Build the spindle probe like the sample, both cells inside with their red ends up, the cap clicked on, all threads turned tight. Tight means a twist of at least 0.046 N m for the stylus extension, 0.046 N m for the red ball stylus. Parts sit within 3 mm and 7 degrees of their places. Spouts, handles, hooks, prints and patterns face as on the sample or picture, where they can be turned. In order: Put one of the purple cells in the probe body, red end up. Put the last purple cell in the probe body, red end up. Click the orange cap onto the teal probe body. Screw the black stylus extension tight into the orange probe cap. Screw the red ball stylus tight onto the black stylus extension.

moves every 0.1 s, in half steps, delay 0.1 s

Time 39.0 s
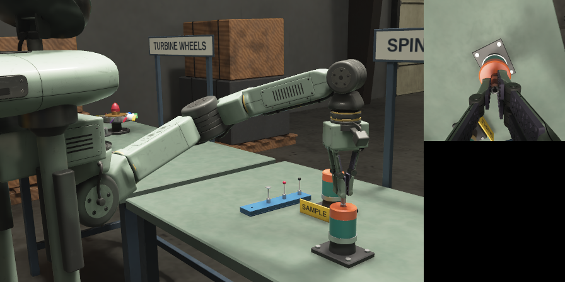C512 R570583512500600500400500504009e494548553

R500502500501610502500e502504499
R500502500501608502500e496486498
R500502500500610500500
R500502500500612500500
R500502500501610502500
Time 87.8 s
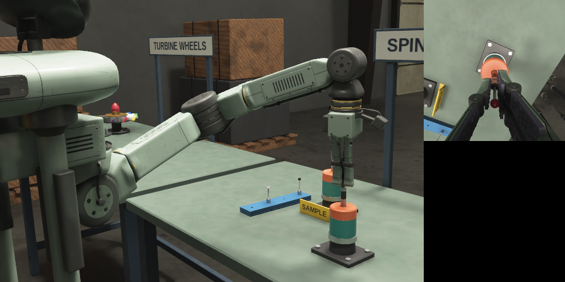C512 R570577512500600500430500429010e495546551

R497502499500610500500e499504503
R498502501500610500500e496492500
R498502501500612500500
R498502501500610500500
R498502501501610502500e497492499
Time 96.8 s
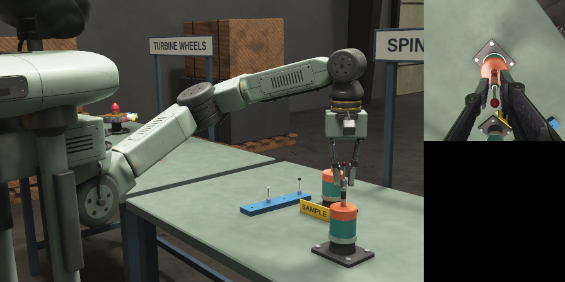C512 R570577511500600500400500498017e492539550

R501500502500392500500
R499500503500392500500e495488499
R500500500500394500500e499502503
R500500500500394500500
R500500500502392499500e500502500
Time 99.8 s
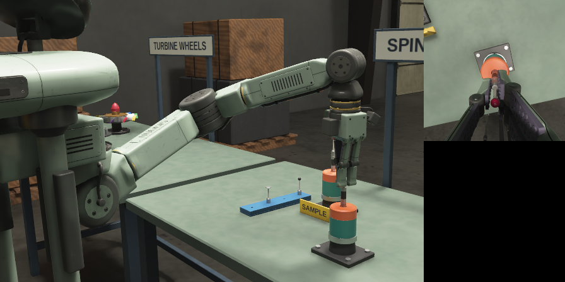C512 R570577512500600500515500401009e494545551

R500502500500606500500
R500502500500606500500e502498499
R500502500501606502500
R500502500500608500500
R500502500500606500500e500498500
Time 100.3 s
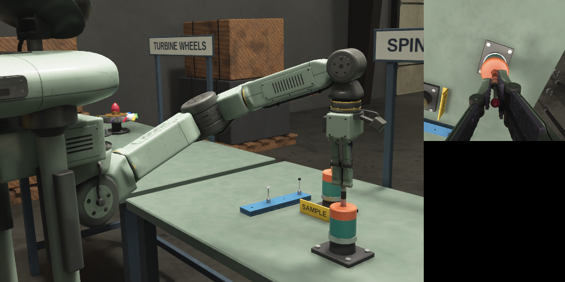C512 R570577512500600500425500434009e495547551

R499502498501606502500e496488498
R499502498501606502500
R500502500500608500500
R500502500500604500500e500500500
R500502500501606502500e496490498
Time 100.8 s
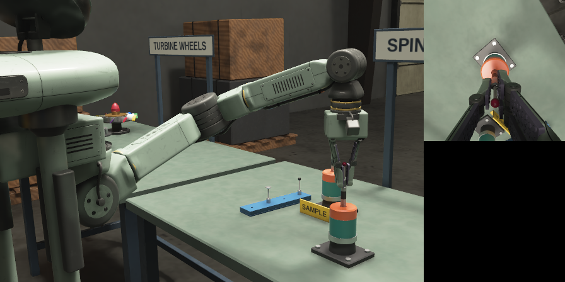C512 R570577512500600500404500527009e494546551

R498502501501606502500
R498502501500606500500
R498502501500608500500e501502502
R498502501501608502500e499492498
R498502501501608502500
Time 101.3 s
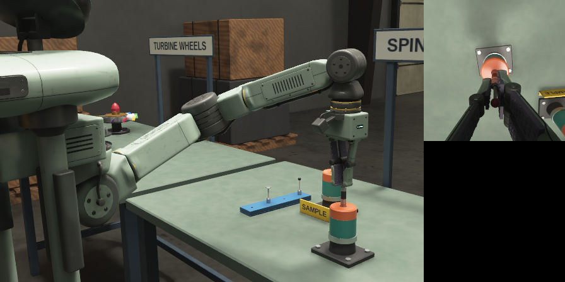C512 R570577511500600500470500596009e494546551

R498502501500600500500
R498502501500562500500
hold
hold
hold
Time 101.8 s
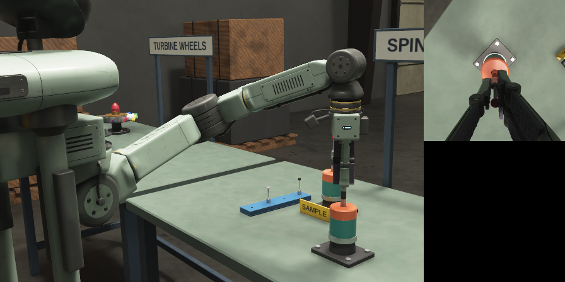C512 R570577511500600500518500598009e495547552

R500500500501494502510
R500500500501482502508
R500500500500446500500
R501498502500412500500
R501498502500396500500
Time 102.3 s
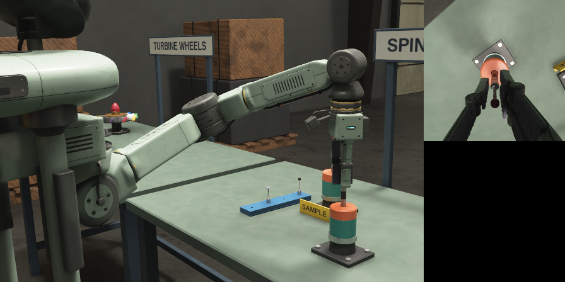C512 R570577512500600500480500598017e495546551

R500500500500394500500
R500500500500394500500
R500500500500396500500
R500500500502394499500
R500500500500392500500
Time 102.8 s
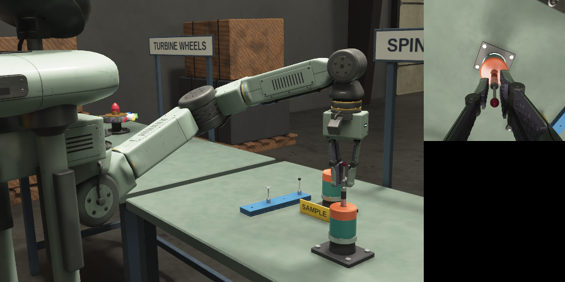C512 R570577512500600500407500538017e493541551

R501500502500392500500
R501498502500394500500
R500500500500396500500
R498500501500394500500
R498500501502394499500e496494500
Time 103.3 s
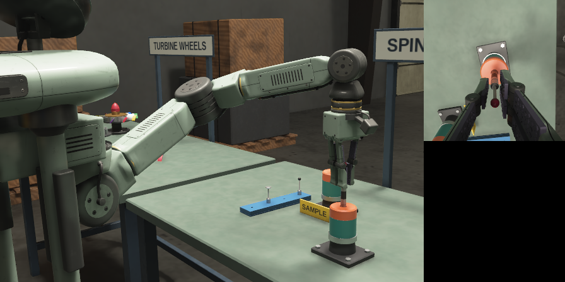C512 R570577512499600500419499442017e491536549

R500498500502394499500
R500500500500394500500e500500500
R500500500500394500500e501504502
R500502500500394500500e498502501
R500500500500394500500e501506502
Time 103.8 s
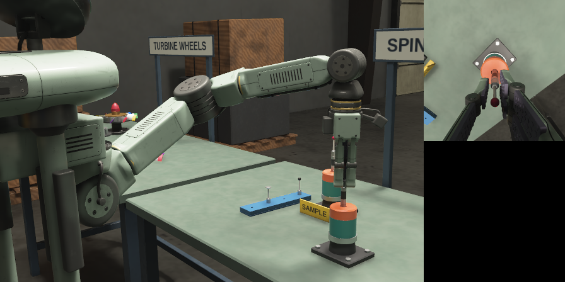C512 R570577512500600500504500400017e490536549

R498500501500392500500
R500500500500394500500e498500501
R500500500502392499500e501502502
R499500498500392500500
R499500498500392500500e500502500
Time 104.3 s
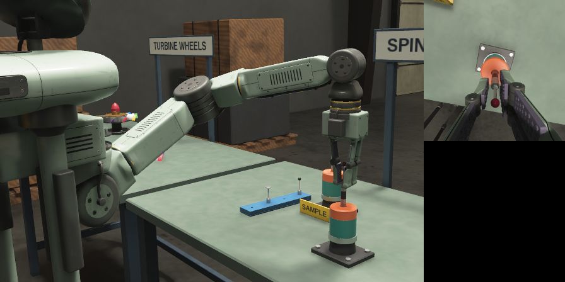C512 R570577512500600500586500449017e490536550

R500500500500392500500
R500502500500394500500e498492497
R500498500500402500483e503504501
R499498498500430500500
R500502500500470500500
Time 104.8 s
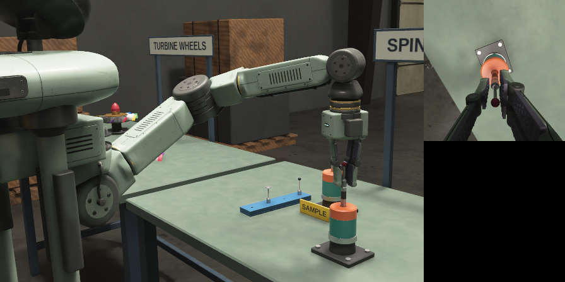C512 R570577512500600500594500534010e490536550

R500502500500502500500e504508502
R500502500500524500500
R500502500500558500500
R500502500500592500500
R500502500500604500500
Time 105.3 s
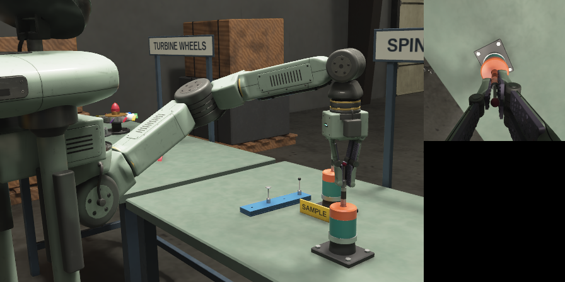C512 R570577512500600500600500497009e491539550

R501502502500606500500
R501502502500608500500
R500502500500606500500
R500502500500606500500
R500502500500606500500
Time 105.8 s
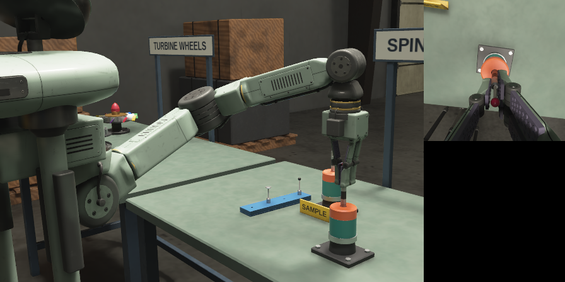C512 R570577512500600500552500415009e493544551

R500502500500608500500
R500502500500606500500
R500502500501604502500e502502499
R500502500501608502500
R500502500500608500500
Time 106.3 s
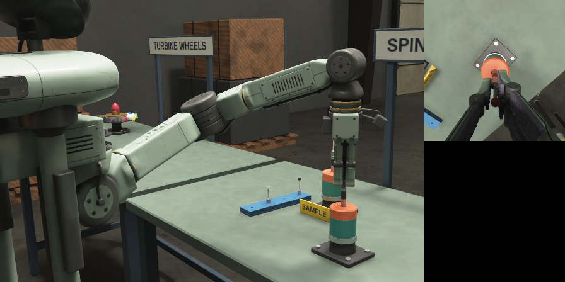C512 R570577512500600500456500410009e494546551

R500502500498606501500
R500502500501606502500e496488498
R499502498500608500500
R500502500500606500500
R500502500501608502500
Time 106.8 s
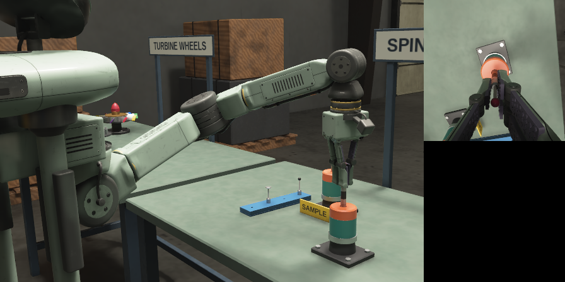C512 R570577512500600500401500488009e495546551

R499502498501606502500e496490498
R500502500500608500500
R498502501500608500500
R498502501501606502500
R498502501501606502500e497492499
